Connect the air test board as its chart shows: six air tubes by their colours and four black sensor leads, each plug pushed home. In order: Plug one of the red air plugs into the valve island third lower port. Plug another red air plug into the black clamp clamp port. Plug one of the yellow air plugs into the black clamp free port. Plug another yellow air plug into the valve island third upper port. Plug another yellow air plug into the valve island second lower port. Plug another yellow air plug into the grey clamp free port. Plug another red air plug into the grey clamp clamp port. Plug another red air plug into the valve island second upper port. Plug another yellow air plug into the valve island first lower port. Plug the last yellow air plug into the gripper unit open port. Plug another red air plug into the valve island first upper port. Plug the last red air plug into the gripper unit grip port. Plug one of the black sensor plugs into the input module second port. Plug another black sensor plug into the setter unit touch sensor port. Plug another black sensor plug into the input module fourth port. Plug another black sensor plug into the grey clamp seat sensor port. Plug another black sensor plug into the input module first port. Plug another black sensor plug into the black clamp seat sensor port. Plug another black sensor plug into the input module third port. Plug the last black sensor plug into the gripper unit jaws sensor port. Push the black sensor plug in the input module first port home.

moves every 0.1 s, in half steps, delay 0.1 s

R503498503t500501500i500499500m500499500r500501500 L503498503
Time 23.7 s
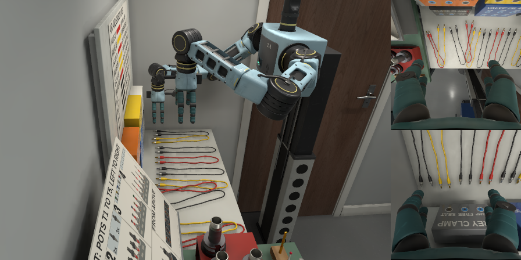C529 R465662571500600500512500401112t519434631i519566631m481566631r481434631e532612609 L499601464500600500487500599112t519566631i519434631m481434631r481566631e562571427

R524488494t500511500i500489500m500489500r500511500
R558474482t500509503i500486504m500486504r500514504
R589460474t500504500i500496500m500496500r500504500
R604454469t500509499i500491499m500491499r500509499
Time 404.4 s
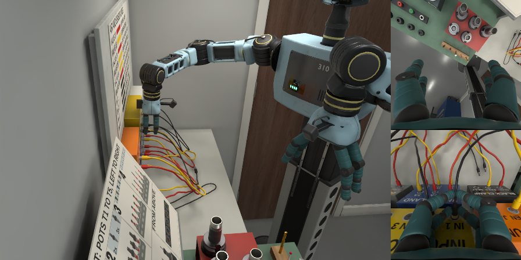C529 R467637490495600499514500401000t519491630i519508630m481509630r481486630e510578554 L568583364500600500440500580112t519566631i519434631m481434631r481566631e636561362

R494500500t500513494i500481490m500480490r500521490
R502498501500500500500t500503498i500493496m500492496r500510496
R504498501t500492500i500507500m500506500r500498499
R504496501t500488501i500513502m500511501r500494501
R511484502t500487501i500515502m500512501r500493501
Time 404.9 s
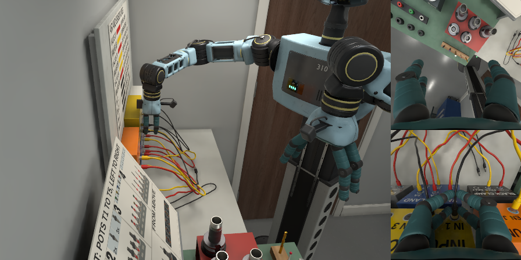C529 R467637490495600500514500401005t519488630i519509629m481511630r481484630e511578555 L566583363500600500440500580112t519566631i519434631m481434631r481566631e636561362

R530468505500502500500t500493501i500510502r500494501
R565454517500516500500i500504500m500504500r500497500
R598452530500532497500r500499500
R619480543498558496500t500501500m500499500r500501500
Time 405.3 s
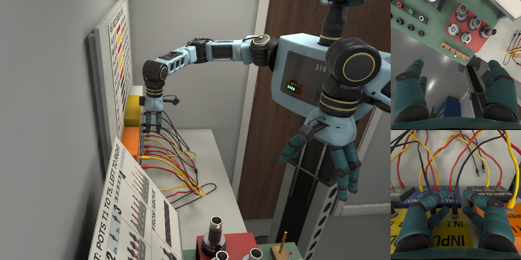C529 R471633490495600500511500401026t519479631i519521631m481521631r481479631e512576558 L566583364500600500440500580112t519566631i519434631m481434631r481566631e636561362

R625520554500580494500
R613564559499598492500
R599596560498606490500
R586614560497610492500
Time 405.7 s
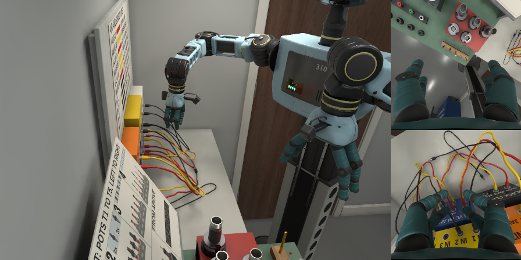C529 R493636500497600501462499407025t519479631i519521631m481521631r481479631e521570572 L567583364500600500440500580112t519566631i519434631m481434631r481566631e636561362

R579622559495608493500
R573624556494602495500
R569624552495592496500
R557622544495576496500
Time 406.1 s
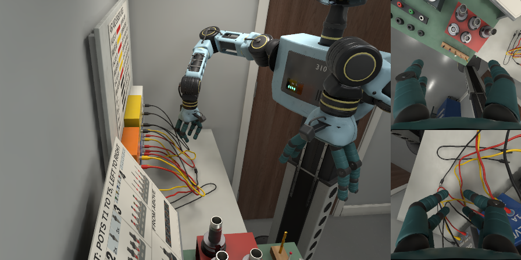C529 R506658509500600499415500448025t519480631i519521631m481520631r481479631e526569576 L567583364500600500440500580112t519566631i519434631m481434631r481566631e636561362

R545618534497558497500
R530614524497540500500
R521610516497528500500
R516608512499520502500e485556471
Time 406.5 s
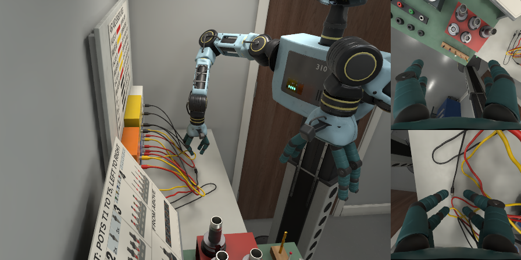C529 R513678515501600497402500479025t519480631i519521631m481520631r481479631e524576574 L567583364500600500440500580112t519566631i519434631m481434631r481566631e636561362

R515600510499514502500e487554470
R509570508499508502500
R506534505
hold
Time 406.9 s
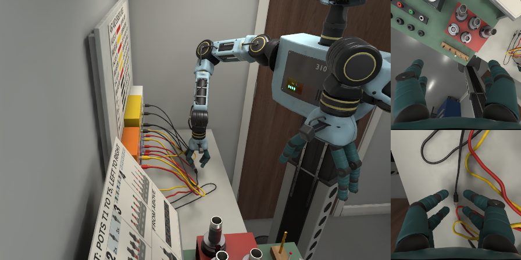C529 R515693516501600496401500487025t519480631i519521631m481520631r481479631e523583570 L567583364500600500440500580112t519566631i519434631m481434631r481566631e636561362

hold
hold
R502520494
R504542490
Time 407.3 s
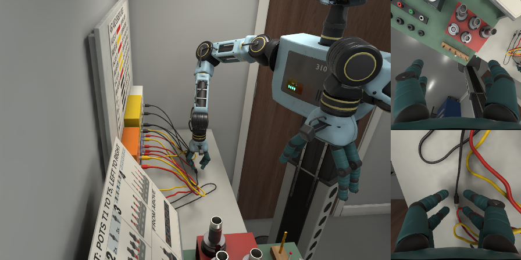C529 R515695517501600496401500487025t519480631i519521631m481520631r481479631e523583570 L567583364500600500440500580112t519566631i519434631m481434631r481566631e636561362

R504552490
R502548491
R501542496
R503536497
